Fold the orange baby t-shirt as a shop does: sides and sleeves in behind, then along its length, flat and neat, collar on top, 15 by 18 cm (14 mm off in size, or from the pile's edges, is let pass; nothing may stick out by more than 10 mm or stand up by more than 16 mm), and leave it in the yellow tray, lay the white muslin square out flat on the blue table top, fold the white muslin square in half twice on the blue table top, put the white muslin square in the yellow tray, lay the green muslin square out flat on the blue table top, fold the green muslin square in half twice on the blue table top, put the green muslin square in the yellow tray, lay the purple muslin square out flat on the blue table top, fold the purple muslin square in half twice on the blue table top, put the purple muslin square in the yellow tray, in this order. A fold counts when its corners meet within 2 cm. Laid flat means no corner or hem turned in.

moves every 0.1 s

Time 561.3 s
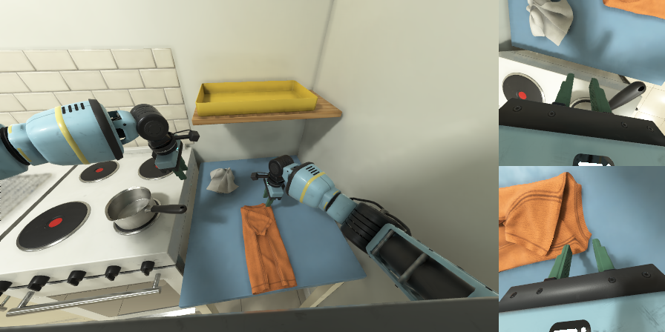C540 R519650368482598504484493598037e571591301 L444597357508597522512521403028e386538289 E497540

hold
R500500500500500500500
hold
hold
hold
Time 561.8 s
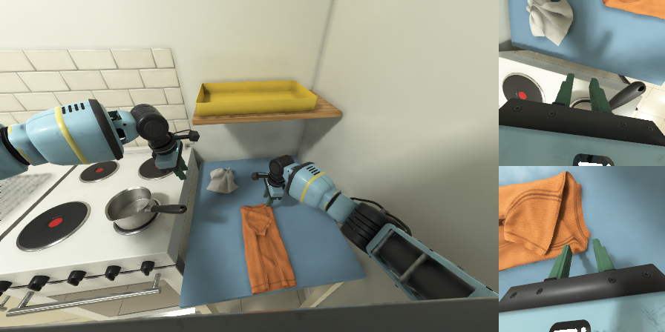C540 R519650368481598504484493598037e571591301 L444597357508597522512521403028e386538289 E497540

Re496504498
Re491510495
R499501499e488513493
Re487513493
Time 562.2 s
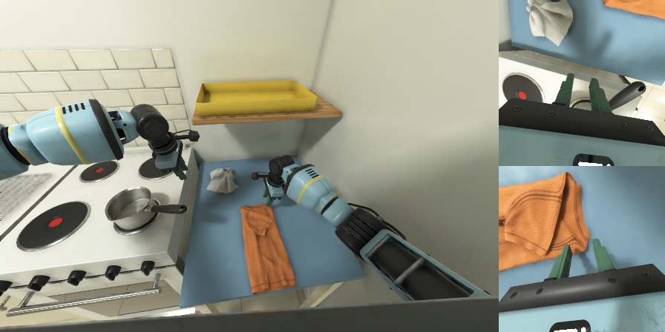C540 R519650369481598504484493598037e568594299 L444597357508597522513521403028e386538290 E497540

Re487512493
Re486511493
R500501499e485510493
Re484508494
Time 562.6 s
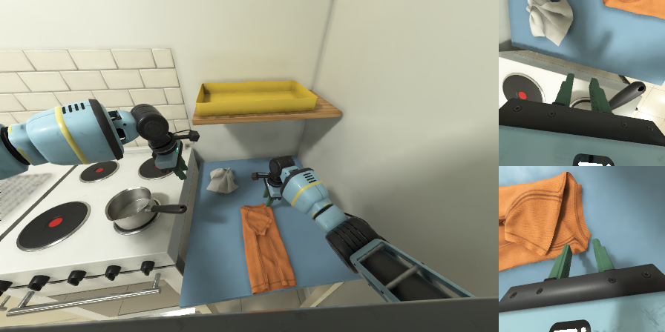C540 R519650368481598504484493598037e562599296 L444597357508597522512521403028e386538290 E497540

Re484507494
Re479508493
R499501499499499500500e482506494
hold
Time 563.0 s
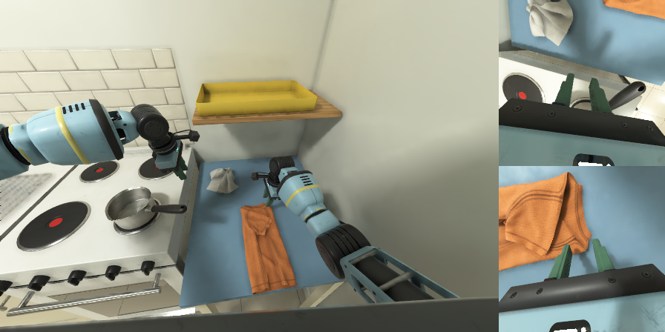C540 R519650369481598504484493598037e556601294 L444597357508597522512521403028e386538290 E497540

R500501500500500499500
hold
hold
hold
R498500499
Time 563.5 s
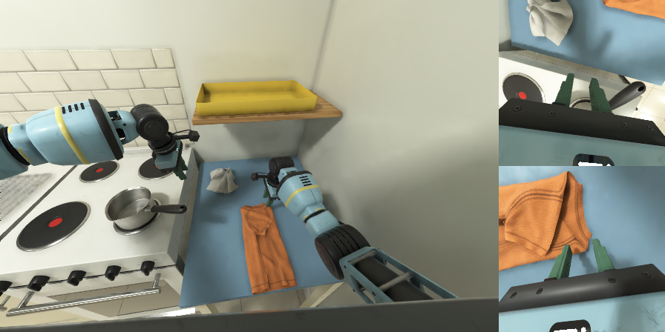C540 R519650368482598504484493598037e555601294 L444596357508597522512521403028e386538289 E497540

R496500497 B502497500
R493500496 B504493499
R492500496 B505491499
R492501495 B505491499
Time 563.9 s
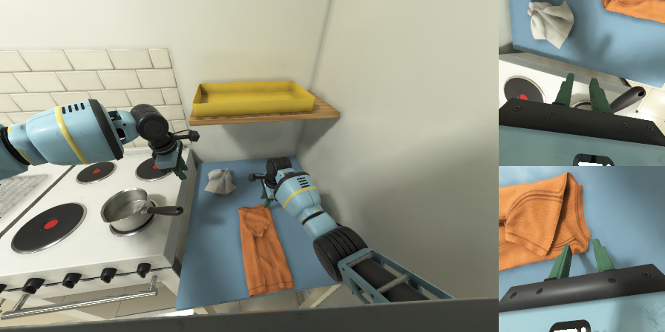C540 R517650367482598504484493598037e554602293 L444597357508597522512521403028e386538289 E497540

R492500495 B505492500
R493500496 B503494500
hold
hold
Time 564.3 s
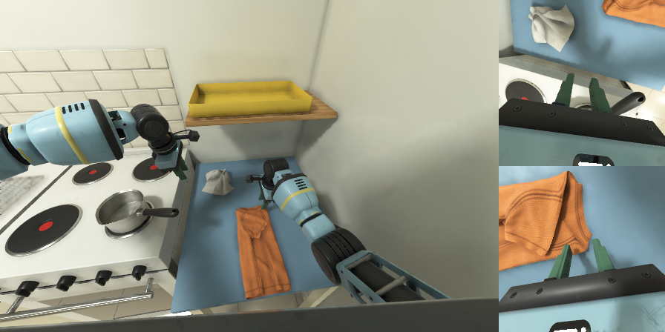C540 R514650365482598504484493598037e553603292 L444597357508597522512520403028e386538289 E497540

hold
hold
hold
hold
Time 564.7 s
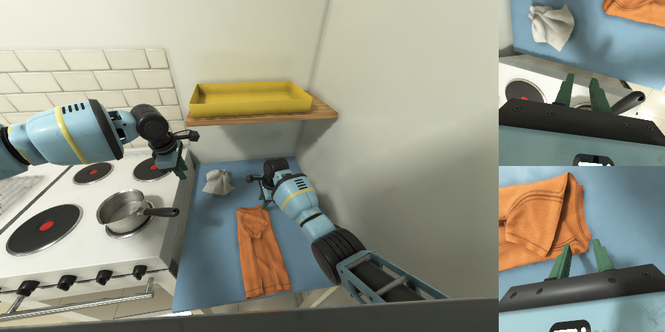C540 R514650365482598504484493598037e553603292 L444597357508597522512521403028e386538289 E497540

hold
hold
L507504501
L514508502499499500500
L520512503
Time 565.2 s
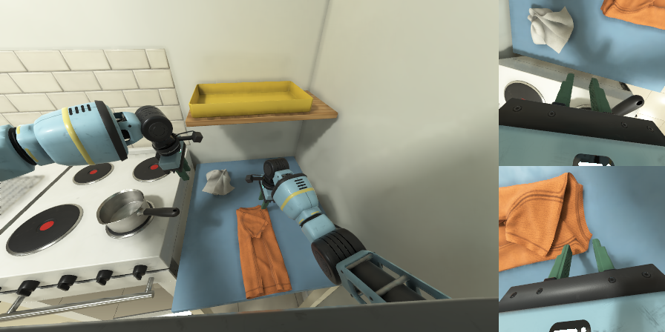C540 R514650365482598504484493598037e553603292 L447598357508597521513520403028e389539291 E497540

L522513503499499499503
L524516503499499499500
L526517504499499499500
L528520504499499499500
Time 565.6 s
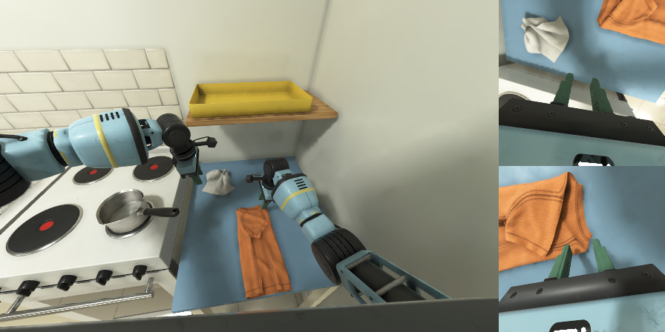C540 R514650365482598504484493598037e553603292 L457605359509598519515518403031e396542296 E497540

L529521504498499499500e525508513
L529524504
L528524504498499499503
L526528502
